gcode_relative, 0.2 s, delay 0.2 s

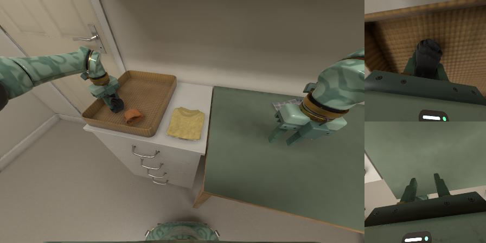R 387 -302 934, -1 0 -100, -21 -98 0, 42. L 650 338 846, -1 -1 -100, 84 -54 0, 35. Base. Head 0 50. Camera 194 0 1253, 64 0 -77, 0 -100 0

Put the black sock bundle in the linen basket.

T2 G91 G1 X0.2 Y0.0 Z-0.4 A0.0 B0.0 C0.0 S35.1
